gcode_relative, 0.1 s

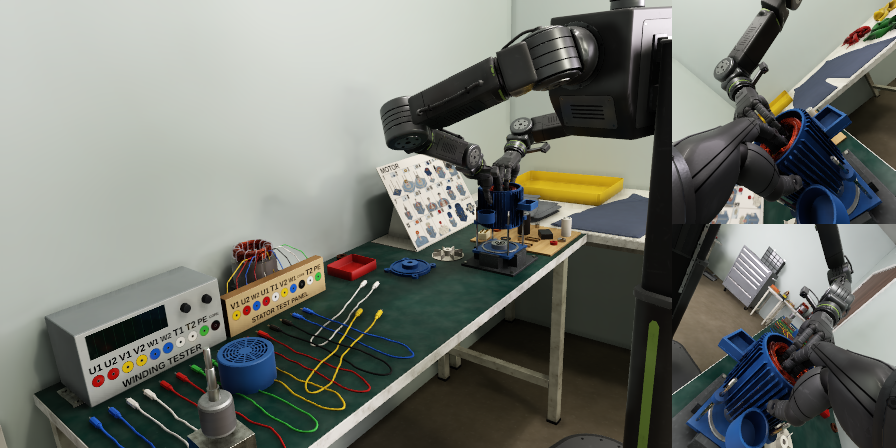R 458 -133 212, -9 24 -97, -27 93 25, 28, tips 12 20 104, 20 61 105, 5 61 106, -9 36 47, -18 35 43. L 432 -42 212, 5 -25 -97, -28 93 -25, 28, tips 14 -20 104, 20 -60 106, 7 -61 106, -8 -35 47, -18 -35 43. Base. Camera -596 1105 627, 82 -50 -29, -54 -84 -8

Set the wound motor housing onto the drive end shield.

T1 G91 G1 X-0.7 Y0.1 Z-11.7 A0.0 B0.0 C0.0 S13.2
T2 G91 G1 X-0.1 Y0.0 Z-12.0 A0.0 B0.0 C0.0 S13.2
